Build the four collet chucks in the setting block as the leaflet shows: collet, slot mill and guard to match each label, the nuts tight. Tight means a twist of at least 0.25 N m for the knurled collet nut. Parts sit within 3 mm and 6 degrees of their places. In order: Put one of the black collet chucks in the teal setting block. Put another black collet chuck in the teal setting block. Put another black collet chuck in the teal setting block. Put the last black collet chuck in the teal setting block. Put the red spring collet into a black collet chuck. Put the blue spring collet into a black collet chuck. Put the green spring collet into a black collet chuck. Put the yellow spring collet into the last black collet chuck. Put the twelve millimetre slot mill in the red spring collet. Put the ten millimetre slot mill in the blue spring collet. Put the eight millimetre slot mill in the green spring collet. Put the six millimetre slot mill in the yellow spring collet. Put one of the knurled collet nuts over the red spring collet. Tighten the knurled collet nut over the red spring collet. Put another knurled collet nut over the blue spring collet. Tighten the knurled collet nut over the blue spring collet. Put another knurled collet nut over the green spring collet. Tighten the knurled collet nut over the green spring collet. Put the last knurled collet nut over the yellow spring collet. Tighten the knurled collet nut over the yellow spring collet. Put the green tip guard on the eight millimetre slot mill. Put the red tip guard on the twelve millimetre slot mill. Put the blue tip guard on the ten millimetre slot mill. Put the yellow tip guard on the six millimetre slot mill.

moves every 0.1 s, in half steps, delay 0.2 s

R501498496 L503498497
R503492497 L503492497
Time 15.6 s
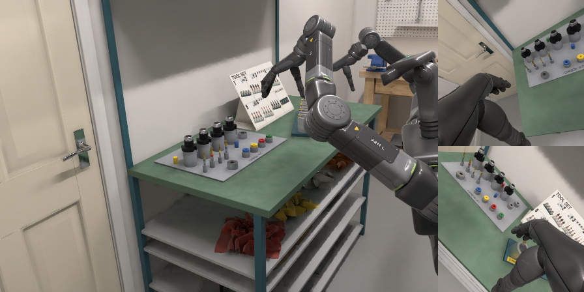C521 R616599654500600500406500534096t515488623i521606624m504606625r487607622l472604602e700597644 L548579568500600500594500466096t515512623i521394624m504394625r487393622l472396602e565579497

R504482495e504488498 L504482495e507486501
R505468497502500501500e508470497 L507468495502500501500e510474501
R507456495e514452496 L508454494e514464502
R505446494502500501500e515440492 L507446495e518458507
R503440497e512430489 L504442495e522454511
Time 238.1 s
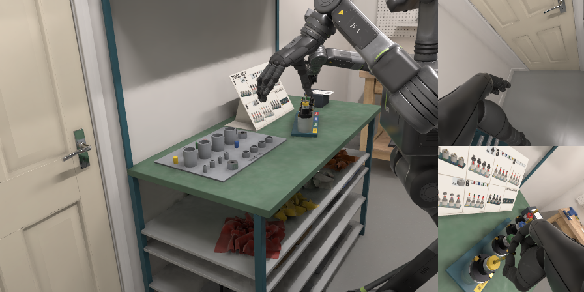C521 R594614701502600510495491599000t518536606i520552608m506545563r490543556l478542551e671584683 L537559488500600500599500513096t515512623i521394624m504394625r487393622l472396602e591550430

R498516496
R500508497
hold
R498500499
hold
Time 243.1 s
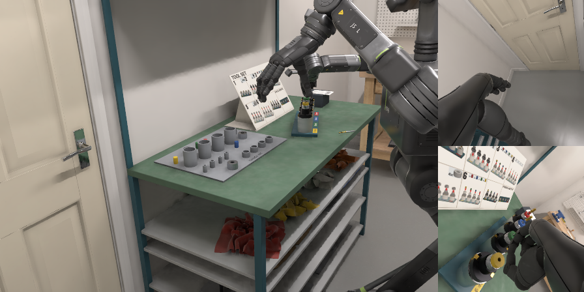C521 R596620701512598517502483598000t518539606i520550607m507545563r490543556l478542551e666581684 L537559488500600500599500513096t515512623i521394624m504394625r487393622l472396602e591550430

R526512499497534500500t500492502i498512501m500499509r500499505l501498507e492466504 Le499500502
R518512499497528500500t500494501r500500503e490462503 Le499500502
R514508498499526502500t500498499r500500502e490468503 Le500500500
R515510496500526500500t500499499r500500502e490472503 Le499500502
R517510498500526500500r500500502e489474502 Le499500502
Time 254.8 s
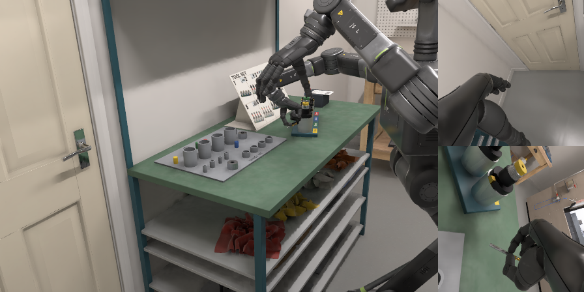C521 R572642665512596473592500538000t518537607i519553608m507544565r490542557l478542552e616576679 L537559488500600500599500513096t515512623i521394624m504394625r487393622l472396602e591550429

R478494496495462496500e467472480
R479496494495460496500
R478494493495460496500
R478498493495460494500
R476496495496460495500
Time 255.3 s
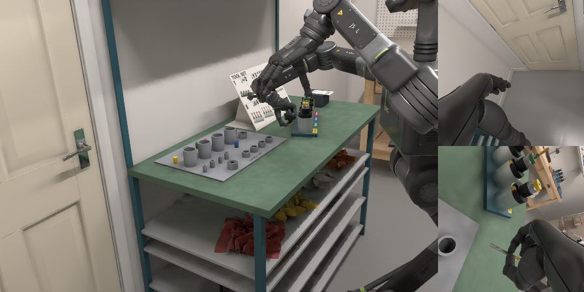C521 R567641664524594474574500567000t518537607i519553608m507544565r490542557l478542552e608569674 L536559488500600500599500513096t515512623i521394624m504394625r487393622l472396602e591550429

R476496495496460495500
R478496493496460495500t501505497
R478496493496460495500
R478496493499460494500
R478494493499460494500
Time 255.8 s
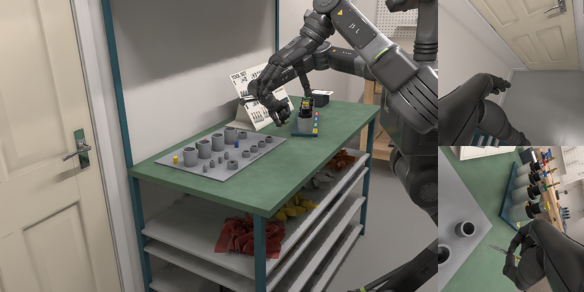C521 R561641663537591481546500589000t518537607i519553608m507544565r490542557l478542552e602568670 L536559488500600500599500513096t515512623i521394624m504394625r487393622l472396602e591550429

R478494493499460494500
R478494493499460494500
R476496492499460494500
R476496492499460494500
R478496493500460493500
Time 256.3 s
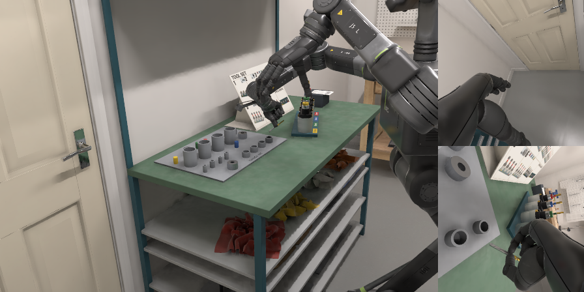C521 R555640662546589494513499599000t518537607i519553608m507544565r490542557l478542552e597567667 L536559488500600500599500513096t515512623i521394624m504394625r487393622l472396602e591550429

R476496492500460493500e490484487
R476496492500462493500
R476494492502460494500
R476496492502460494500
R474496491502460494500e497502498
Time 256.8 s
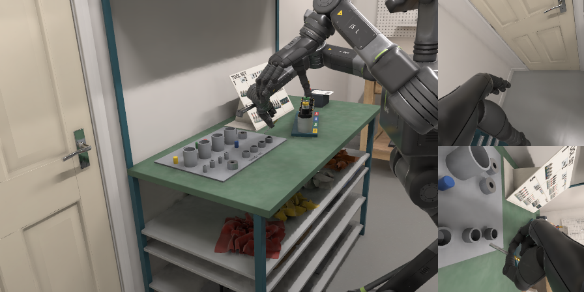C521 R549639661551586511478500598000t518537607i519553608m507544565r490542557l478542552e594564663 L536559488500600500599500513096t515512623i521394624m504394625r487393622l472396602e591550430

R474498491502460494500e495504496
R473500489504460495500
R472502491504460495500
R470504490504460495500
R470510493505462496500
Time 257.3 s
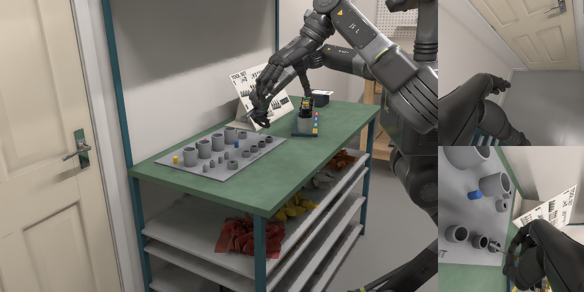C521 R541639659547582533443500582000t518537607i519553608m507544565r490542557l478542552e592564661 L536559488500600500599500513096t515512623i521394624m504394625r487393622l472396602e591550429

R473522492504464498500
R478530493504466498500e496518499
R488528496501478498500e498524503
R496520499e501524506 Le500500500
Re500516503
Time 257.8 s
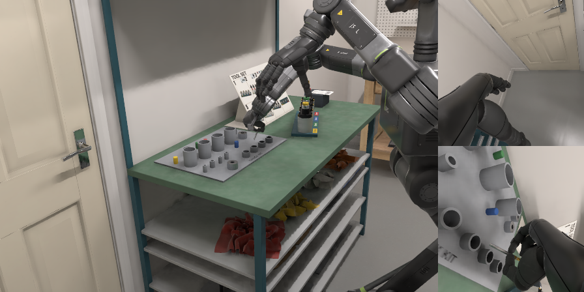C521 R534643658538579548422500562000t518537607i519553608m507544565r490542557l478542552e591565660 L536559488500600500599500513096t515512623i521394624m504394625r487393622l472396602e591550429

hold
R503498500
hold
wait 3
R504498501
R506498502
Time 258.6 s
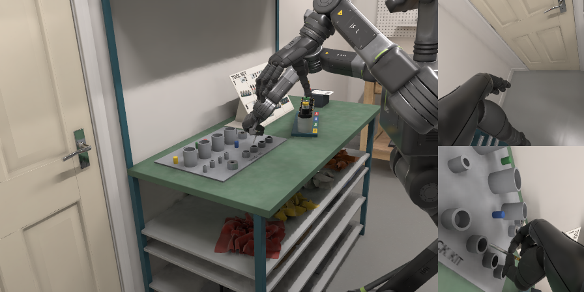C521 R533646658537579549419500559000t518537607i519553608m507544565r490542557l478542552e591568661 L536559488500600500599500513096t515512623i521394624m504394625r487393622l472396602e591550429

hold
hold
hold
R502504501
R502512501
R503518500
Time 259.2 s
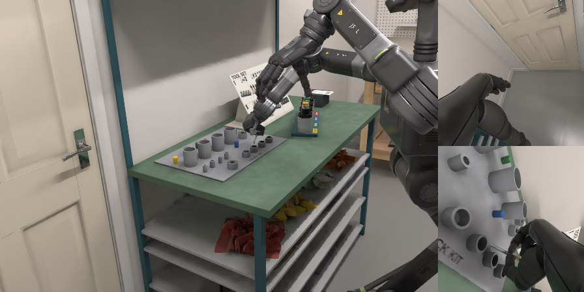C521 R533646658537579549420500559000t518537607i519553608m507544565r490542557l478542552e591568661 L536559488500600500599500513096t515512623i521394624m504394625r487393622l472396602e591550429

R503518500
R500518497
R499518494
R498514493
R498510496
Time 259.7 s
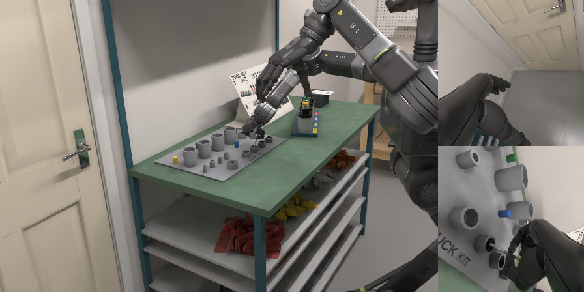C521 R533652657537579549420500559000t518537607i519553608m507544565r490542557l478542552e590571660 L536559488500600500599500513096t515512623i521394624m504394625r487393622l472396602e591550429

R500504497
hold
hold
hold
Rt501502499i500498499
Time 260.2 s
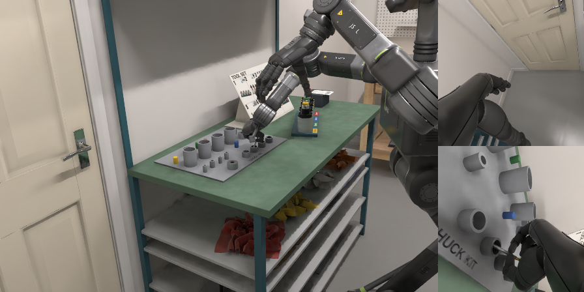C521 R533653657537579549420500559000t518537607i519553608m507544565r490542557l478542552e589572659 L536559488500600500599500513096t515512623i521394624m504394625r487393622l472396602e591550429

Rt499500500i500499500
Rt500499500i500501500
Rt500498500i500502500
Rt500497500i500503500
Rt500494501i499508500m500499503r500500502l500499502
Rt500494501i499509500m500500506l500498504
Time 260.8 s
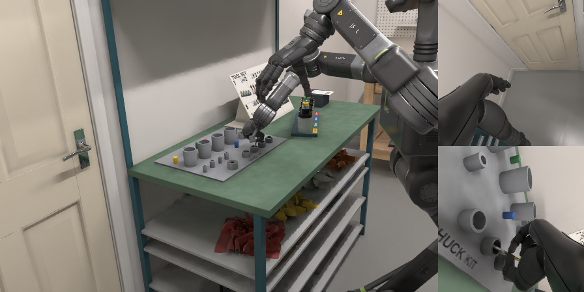C521 R533653657537579549420500559000t518536607i519554608m507544565r490542557l478542552e589572659 L536559488500600500599500513096t515512623i521394624m504394625r487393622l472396602e591550429

Rt500497500m500500506r500498506l500500503
Rt500499499m499500506l501499504
Ri499501499r500500503l501499504
R502492501499500502500r500500502
R502482501494500505500m500500501r500500502
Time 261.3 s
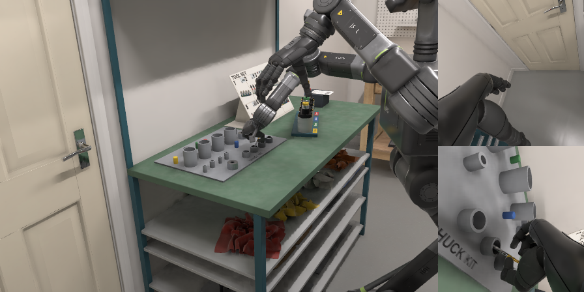C521 R533653657537579549420500559008t518530607i518564608m506543572r490540563l478540557e589572659 L536559488500600500599500513096t515512623i521394624m504394625r487393622l472396602e591550429

R503476502486500512500
R506476505477500517500r500500501
R506480505471500521500
R505484506469500521500
R505486506469498521500
